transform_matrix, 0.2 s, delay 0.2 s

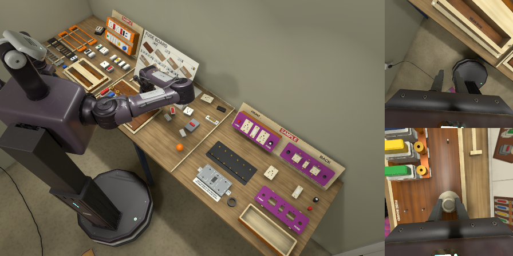R 439 -197 58, 13 22 -97, 87 -50 1, 29. L 420 344 131, 0 1 -100, 0 -100 -1, 24. Base. Camera -430 -647 1270, 52 10 -85, 20 -98 0
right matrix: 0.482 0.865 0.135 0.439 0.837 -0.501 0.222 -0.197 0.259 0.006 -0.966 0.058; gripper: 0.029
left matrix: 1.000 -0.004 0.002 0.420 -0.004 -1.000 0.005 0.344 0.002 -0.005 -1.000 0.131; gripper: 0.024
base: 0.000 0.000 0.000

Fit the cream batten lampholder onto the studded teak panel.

right matrix: 0.482 0.866 0.133 0.440 0.837 -0.500 0.222 -0.198 0.259 0.005 -0.966 0.054; gripper: 0.000
